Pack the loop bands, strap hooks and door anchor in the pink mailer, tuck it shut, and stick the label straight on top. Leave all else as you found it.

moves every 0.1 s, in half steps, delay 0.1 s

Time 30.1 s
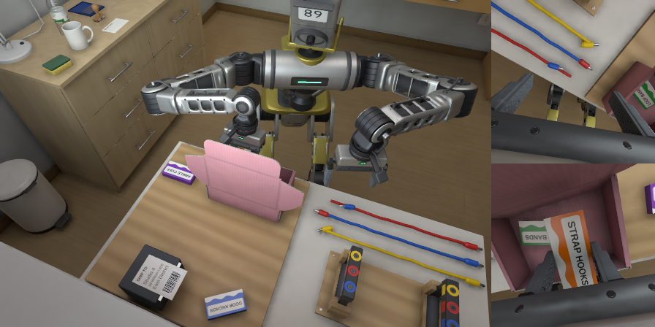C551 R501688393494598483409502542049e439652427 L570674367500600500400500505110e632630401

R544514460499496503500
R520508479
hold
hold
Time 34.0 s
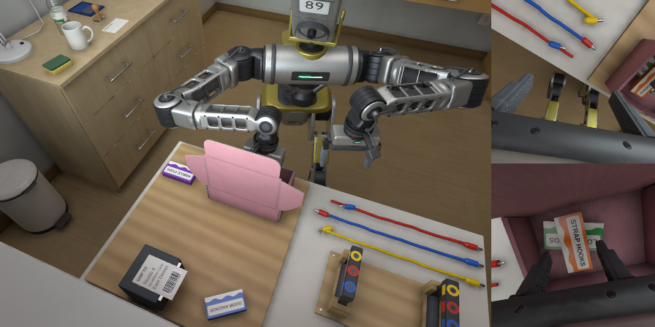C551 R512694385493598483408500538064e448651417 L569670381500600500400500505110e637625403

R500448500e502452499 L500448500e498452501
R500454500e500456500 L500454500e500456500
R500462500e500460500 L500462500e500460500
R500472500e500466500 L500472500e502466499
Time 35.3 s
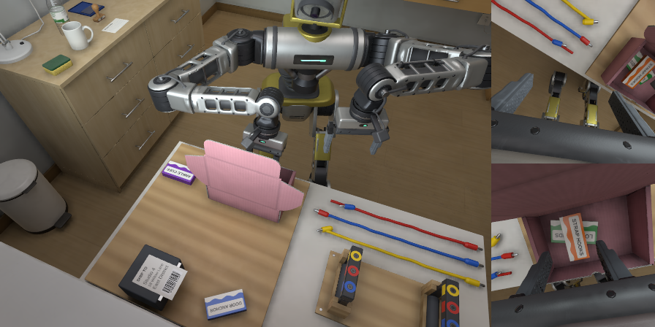C551 R512680385493598483408500539064e448636417 L568657381500600500400500506110e637610403

B500500463
L498500501 B500500453
R498500501 B500500444
B500500436
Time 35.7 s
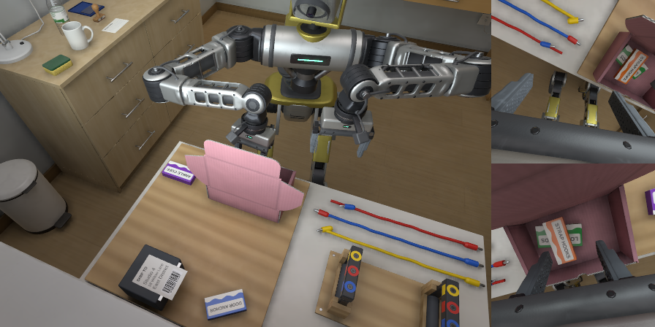C551 R502680390491598483412500548064e442636429 L558657380500600500401500516110e628610395

B500500430
B500500425
L498500501 B500500422
R498500501500502500500 B500500420
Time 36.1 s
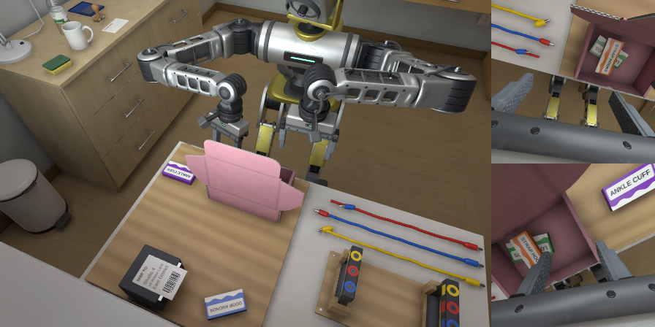C551 R484680402488598486424500565064e433636453 L537657382500600500407500536110e608610381

B500500420
B500500421
B500500424
B500500428
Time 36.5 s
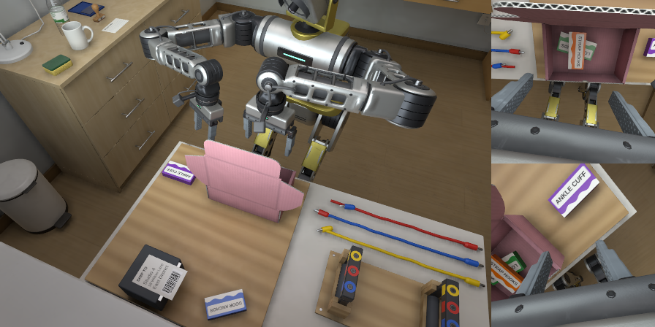C551 R467680422485598489442500582064e429636483 L513657389500600500418500557110e583610371

R502498499 B500500434
B500500441
B500500450
L501500497 B500500460
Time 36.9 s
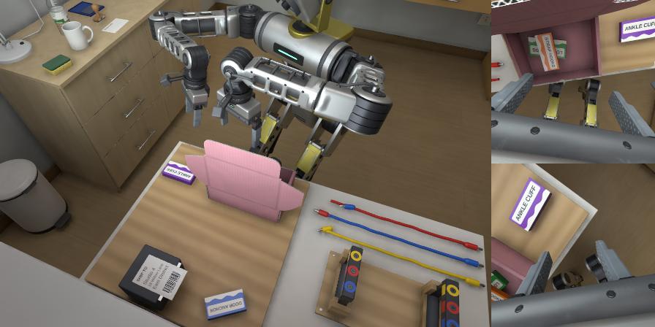C551 R456680440483598492460500592064e432636507 L495657399500600500431500572110e560610368

B500500470
R501500497 B500500481
R501500497500498500500 B500500491
L502500499
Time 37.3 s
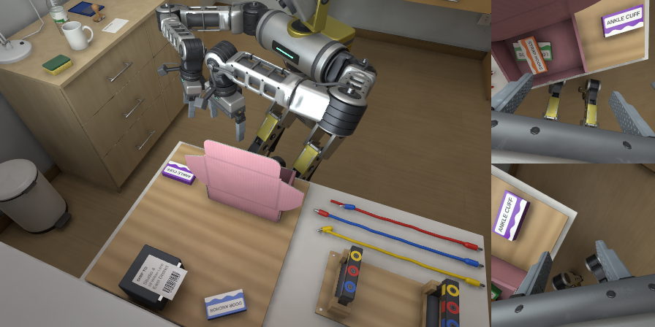C551 R453680450482598494469500595064e435636519 L488657405500600500438500578110e549610368

hold
hold
hold
L501480491499502503500
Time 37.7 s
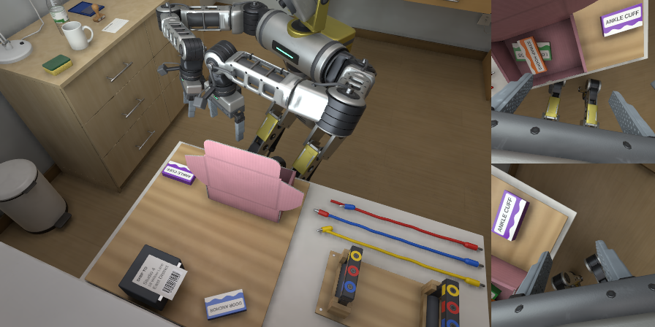C551 R453680450482598494468500595064e435636519 L488657405500600500438500579110e549610368

L502456480498502507492
L500428462497506511500
L496412442495508516491
L491416419492510521500
